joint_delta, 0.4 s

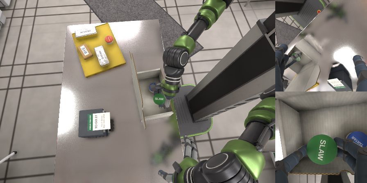R joints -42 -19 105 33 -49 113, 326 44 71, 26 11 -96, 2 -99 -10, 48, tips 0 -32 145, 12 32 147, -12 33 147. L joints 25 -19 131 5 -84 -159, 348 290 202, -5 -34 -94, 76 60 -25, 126, tips 0 75 145, 12 -74 147, -12 -74 147. Torso joints 793. Base. Camera 472 235 764, -7 -34 -94, -98 18 1

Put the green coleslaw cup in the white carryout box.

R503513417541557441486t500502500i500498500m500498500 B500500500
